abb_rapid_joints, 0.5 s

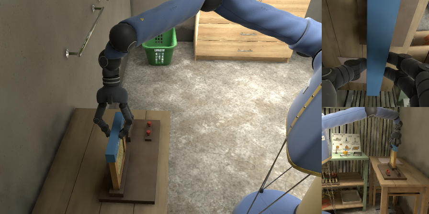R joints 111 -5 -105 66 -62 38 -25, 805 345 273, -13 35 -93, -96 -29 3, 26, tips 0 -24 176, 15 25 177, -15 25 177. Torso joints 612. Base. Camera 417 983 1023, 24 -72 -65, -95 -32 0
MoveAbsJ [111.1,-5.4,-104.8,66.2,-62.0,38.2,-24.7], vmax, fine, tool0;
g_MoveTo 26.1;
Set_thumb [0.0,-24.0,175.8];
Set_index [15.2,24.6,177.5];
Set_middle [-15.2,24.6,177.4];
Set_torso [612.3];
Set_base [0.0,0.0,0.0];

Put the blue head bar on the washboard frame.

MoveAbsJ [111.2,-6.1,-105.3,65.1,-62.6,39.1,-25.2], vmax, fine, tool0;
g_MoveTo 31.1;
Set_thumb [0.0,-27.3,175.7];
Set_index [15.2,27.7,177.6];
Set_middle [-15.2,27.7,177.5];
Set_base [-0.1,-0.1,0.0];
